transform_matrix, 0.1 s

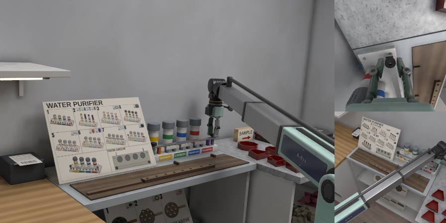R 919 -403 87, 0 0 -100, -99 16 0, 34. Base. Camera -327 943 495, 75 -64 -17, -64 -77 6
matrix: -0.162 -0.987 0.000 0.919 -0.987 0.162 0.001 -0.403 -0.001 0.000 -1.000 0.087; gripper: 0.034
base: 0.000 0.000 0.000

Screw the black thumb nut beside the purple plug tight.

matrix: 0.457 -0.889 0.000 0.919 -0.889 -0.457 0.001 -0.403 -0.001 0.000 -1.000 0.087
